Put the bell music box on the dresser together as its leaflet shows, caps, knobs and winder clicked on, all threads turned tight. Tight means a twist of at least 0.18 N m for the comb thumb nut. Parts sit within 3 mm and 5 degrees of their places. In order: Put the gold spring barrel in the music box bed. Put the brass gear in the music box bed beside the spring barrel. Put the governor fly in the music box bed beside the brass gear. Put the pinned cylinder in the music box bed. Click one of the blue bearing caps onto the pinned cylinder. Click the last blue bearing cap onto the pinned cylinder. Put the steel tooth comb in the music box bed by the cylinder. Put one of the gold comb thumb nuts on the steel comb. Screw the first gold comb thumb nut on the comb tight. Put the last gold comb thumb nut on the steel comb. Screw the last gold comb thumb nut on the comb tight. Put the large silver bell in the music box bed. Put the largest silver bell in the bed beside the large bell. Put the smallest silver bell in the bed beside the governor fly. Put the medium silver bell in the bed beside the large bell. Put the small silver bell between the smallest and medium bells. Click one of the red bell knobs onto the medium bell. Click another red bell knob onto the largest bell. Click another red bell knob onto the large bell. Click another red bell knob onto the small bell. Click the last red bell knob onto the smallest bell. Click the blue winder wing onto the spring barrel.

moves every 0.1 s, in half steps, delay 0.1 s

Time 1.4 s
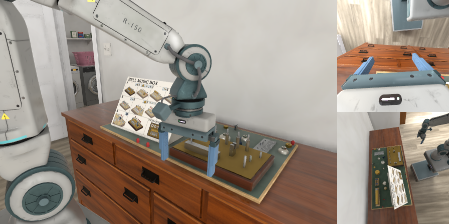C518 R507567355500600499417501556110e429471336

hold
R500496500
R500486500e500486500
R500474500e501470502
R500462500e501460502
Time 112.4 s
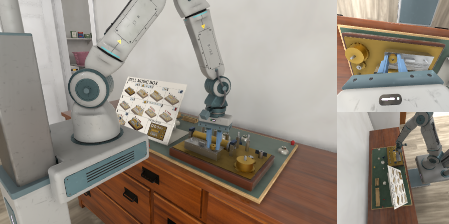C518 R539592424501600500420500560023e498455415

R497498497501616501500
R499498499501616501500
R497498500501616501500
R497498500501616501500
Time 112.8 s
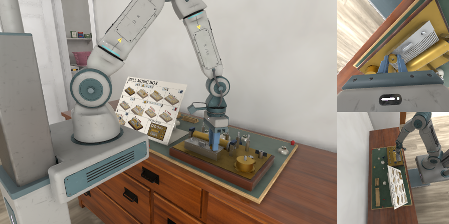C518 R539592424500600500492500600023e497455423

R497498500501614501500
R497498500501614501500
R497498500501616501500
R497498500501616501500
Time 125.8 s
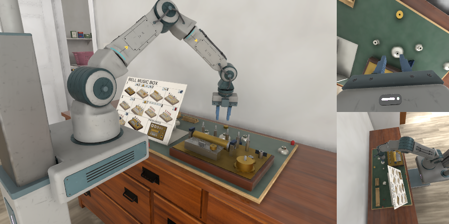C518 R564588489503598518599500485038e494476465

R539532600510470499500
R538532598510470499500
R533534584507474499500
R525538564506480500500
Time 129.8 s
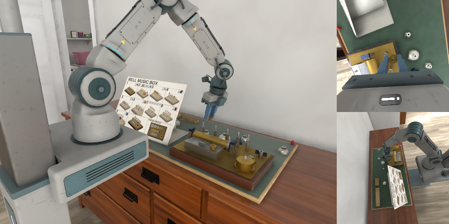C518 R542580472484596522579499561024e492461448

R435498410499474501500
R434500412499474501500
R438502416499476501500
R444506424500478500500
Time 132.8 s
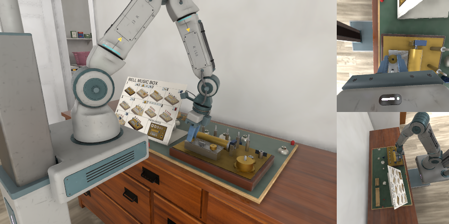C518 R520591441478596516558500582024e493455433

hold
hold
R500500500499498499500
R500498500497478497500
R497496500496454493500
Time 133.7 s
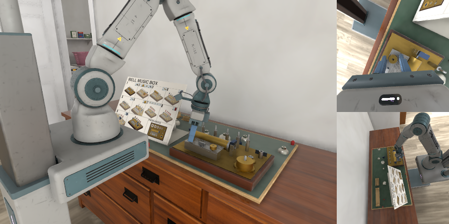C518 R520590441482598502510500599035e490454436

R503502497505396482500
R501502499506396483500
R501500499508398488500
R501500499507398493500
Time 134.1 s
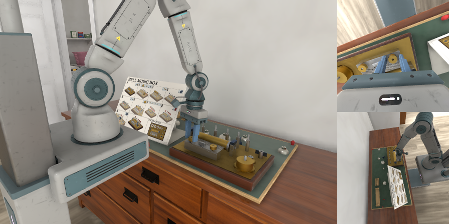C518 R520591441496600497437500578035e488451433

R501500499504396496500
R500500500501396499500
R500500500500398500500
R500500500499398501500
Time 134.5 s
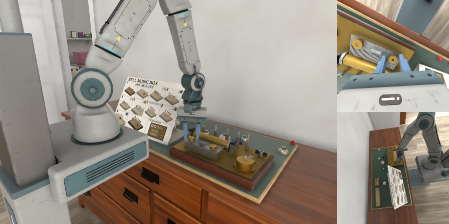C518 R520591441501600500401501511035e490450425

R500500500499396501500
R500500500500396500500
R499500499500398500500
R499500499500400500500
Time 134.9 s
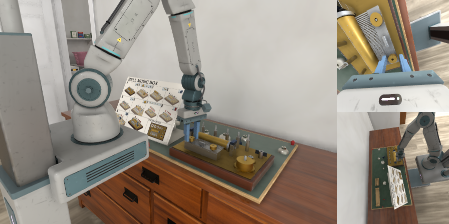C518 R520591441500600500422500438035e492451419

R500502500500412500500
R500502500500428500500
R500500500500450500500
R500498500500468500500
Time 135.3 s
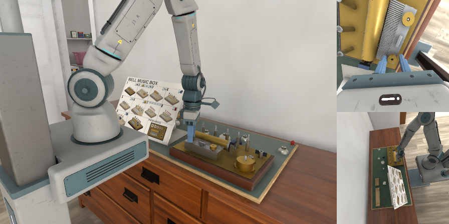C518 R520591441501600500476500403035e495452413

R500500500500484500500
hold
hold
hold
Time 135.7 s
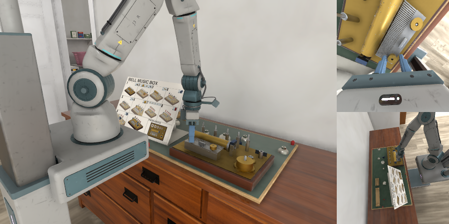C518 R520591441501600500491500400035e495452411

R500500500500500500465
hold
hold
hold
R499500496499512501500
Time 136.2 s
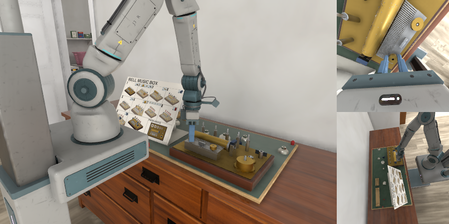C518 R521591441501600500492500400025e495453412

R499500496499534501500
R499500496500560500500
R499500496500590500500
R500500497500608500500
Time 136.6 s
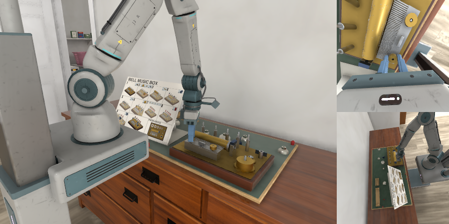C518 R521591441500600500468500405025e495452414

R499500496500614500500
R499500496500616500500
R499500496500616500500
R497500497500616500500
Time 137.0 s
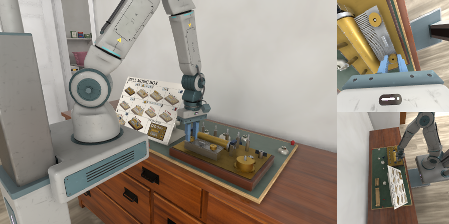C518 R521591441500600500409500458025e492451421

R497500497500616500500
R497500497500616500500
R497500497500616500500
R497500497500616500500
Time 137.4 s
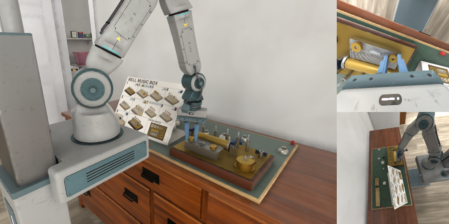C518 R521591441500600500409500541025e489451427

R497500497500614500500
R499500499500614500500
R499500499501616501500
R499500499501616501500
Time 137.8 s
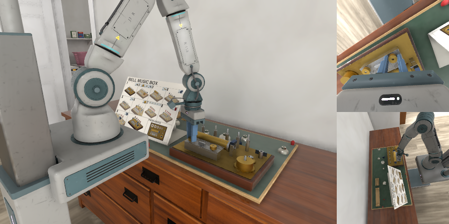C518 R521591441500600500470500595025e487451434

R497500500501616501500
R497500500501614501500e482506540
R497500500501614501500
R499500501500614500500
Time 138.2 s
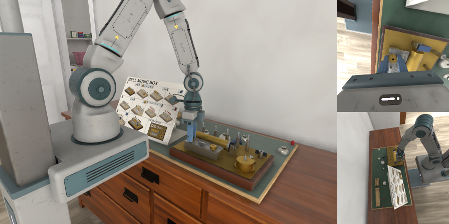C518 R520591441500600500553500585025e483452442

R499500501500614500500
R499500501501614499500
R499500501501614499500
R499500501503614500500
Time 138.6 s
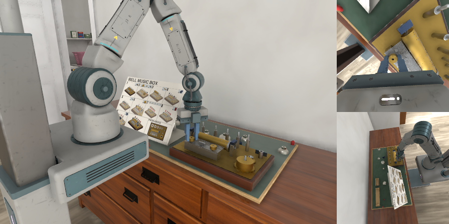C518 R520591440500600500599500516025e480454451

R500500503503614500500
R500500503500612500500
R501500501500612500500
R501500501501614501500
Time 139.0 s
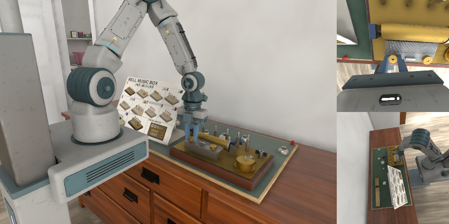C518 R520591440500600500577500436024e476458459

R501500501501614501500
R501500501501604501500
R501500501500584500500
R501500501501562499500
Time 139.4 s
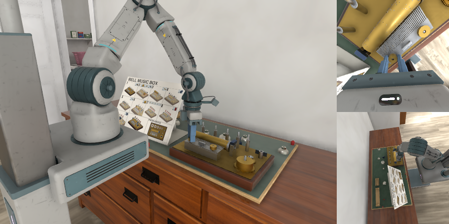C518 R520591440500600500505500400024e473463468

R501500501501542499500
R501500501500524500500
Re497506508
hold
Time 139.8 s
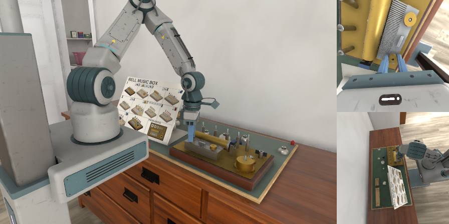C518 R520591440500600499471499404024e471465471

hold
R500500500500500500500
hold
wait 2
R500500500500500500511
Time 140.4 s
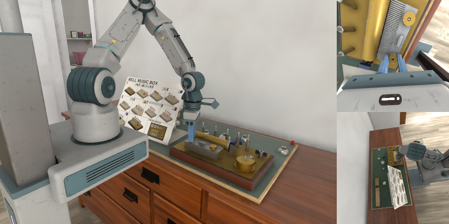C518 R520591440500600499470500405024e471465472

hold
hold
hold
R500500500500498500500
R500500500500482500500
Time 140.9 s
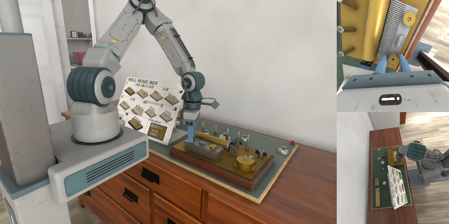C518 R520591440500600499470500405035e471465472

R501498501500460500500
R500498500500430500500
R500500500500406500500
R500500500500394500500
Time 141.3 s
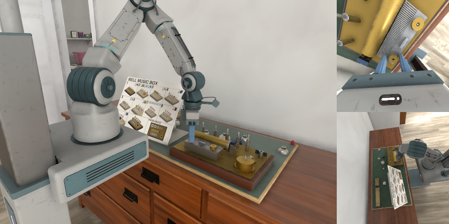C518 R520591441500600500499500400035e472463469

R500500500500388500500
R500500500499388499500
R500498500499390499500
R499498499500388500500
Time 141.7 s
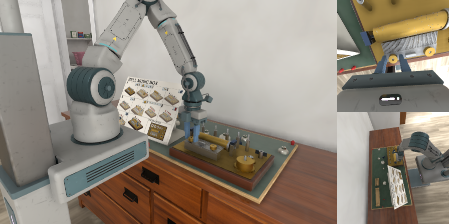C518 R520591441500600500573500431035e476458460

R499500499500388500500
R500500500500390500500
R500500500500390500500
R500500500500388500500
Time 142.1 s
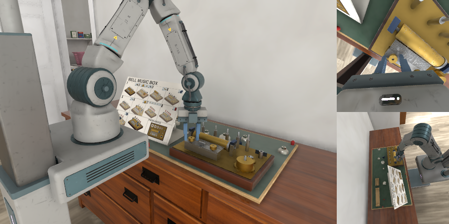C518 R520591441500600500600500508035e480454451

R499500499499388499500
R500500500499390499500
R500500500499390501500
R501500499499390501500
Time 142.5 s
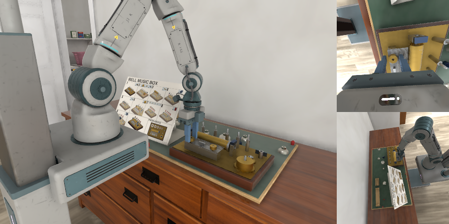C518 R520591441501600500561500579035e483452443

R500500497500390500500
R499500499500390500500
R499500499500388500500
R500500500500388500500
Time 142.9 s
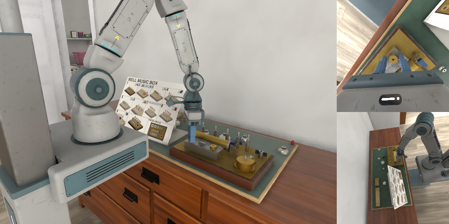C518 R520591440500600500483500598035e486451436

R500500500500390500500
R500500500500390500500
R500500500500390500500
R500498500500390500500
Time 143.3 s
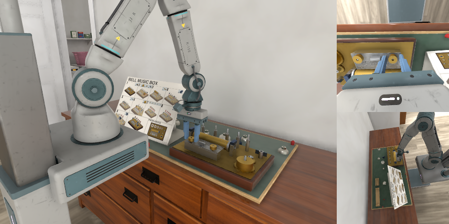C518 R520591441500600500415500553035e489451429

R500500500499390499500
R500500500499390499500
R499500499499390501500
R499500499499390501500
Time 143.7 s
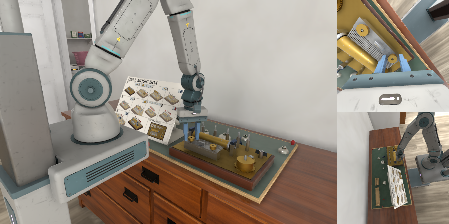C518 R520591441500600500404500473035e491451422

R500500500500390500500
R500500500500390500500
R499500499500390500500
R499502499501402501500
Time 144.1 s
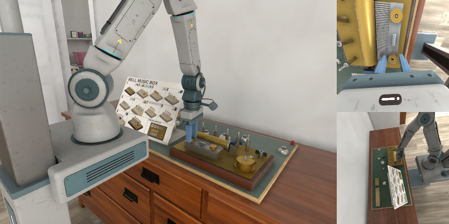C518 R520591441500600500456500410035e494452415

R500500500501422501500
R500500500500446500500
R500500500500466500500
R500500500500482500500
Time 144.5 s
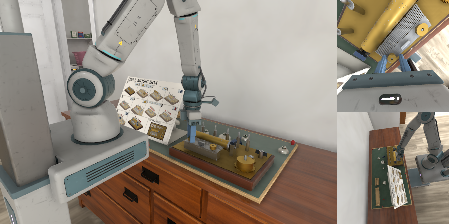C518 R520591441500600500514500401035e497453409

hold
hold
R499500501500500500465
R500500500
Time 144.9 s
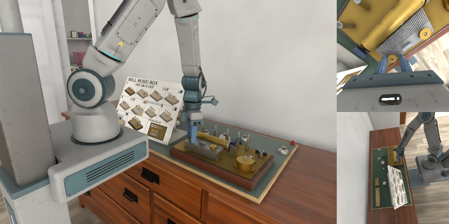C518 R520591441500600500522500402035e497454408

hold
hold
hold
R500500497500518500500
R501500499500540500500
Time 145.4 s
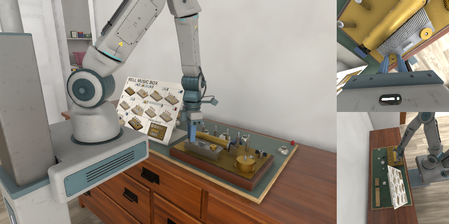C518 R520591441500600500523500403023e497454408

R501500499500570500500
R500500497500598500500
R500500497500612500500
R502500496500616500500
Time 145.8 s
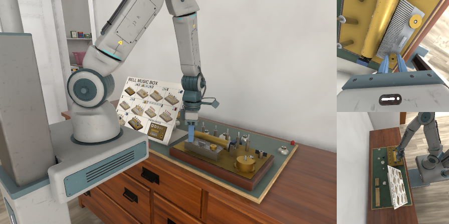C518 R520591441500600501475501403023e495452412

R502500496500616500500
R502500496499616501500
R499500496499616501500
R499500496500616500500
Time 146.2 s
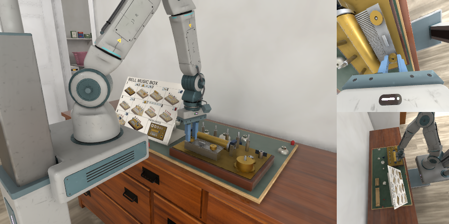C518 R520591441500600501411500455023e492451420

R499500496500616500500
R499500496499616501500
R496500496499616501500e484500542
R496500496499616501500
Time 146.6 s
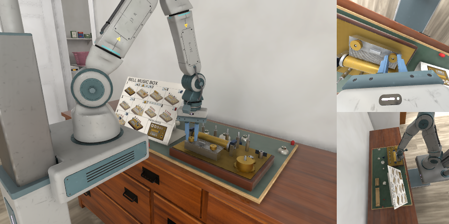C518 R521591441500600501407500537023e490451427

R496500496499616501500
R496500498501616501500
R496500498501616501500
R496500498501614501500
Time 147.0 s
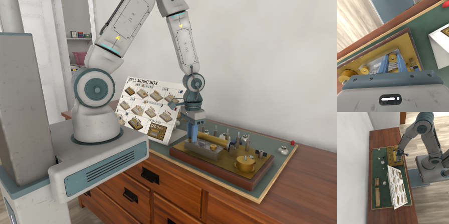C518 R521591441501600500467500594023e487451434

R494500500501616501500
R496500501501616501500
R496500501501616501500
R497500503501616501500
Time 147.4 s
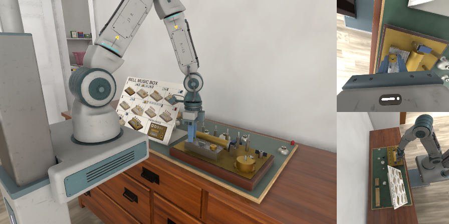C518 R521591440501600499549500587023e484452442

R497500503503614500500
R498500504503614500500
R498500504503616500500
R498500504503616500500
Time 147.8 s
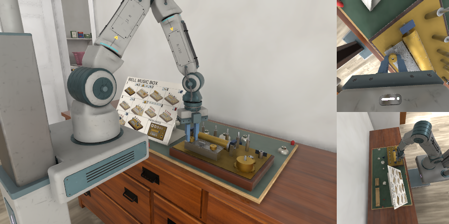C518 R520591440500600499598500521023e480454450

R500500506503616500500
R501500504503616500500
R501500504503614500500
R501500504501614499500e481526547
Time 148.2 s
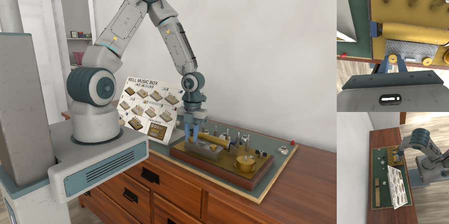C518 R520591440500600500580500440023e477458459

R503500503501616499500
R503500503503616500500
R503500503503600500500
R503500503500580500500
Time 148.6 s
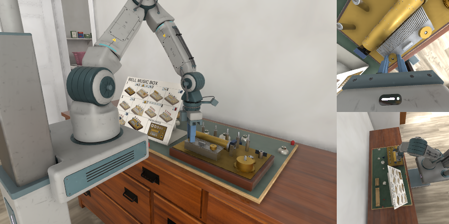C518 R520591440500600500509500400023e473463468

R503500503500558500500
R504500502501538499500
R504500502501522499500
hold
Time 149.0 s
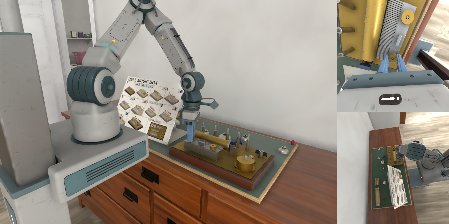C518 R520591440500600499464500407023e471466472

hold
R504500502501500499512
hold
hold
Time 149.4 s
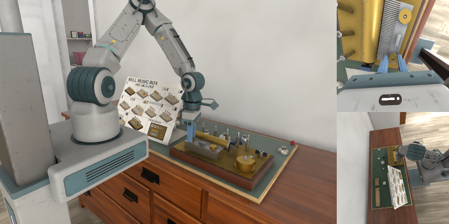C518 R520591441500600500461500408035e471466472

R500498500500484500500
R500498500500460500500
R500500500500432500500
R499500499500406500500
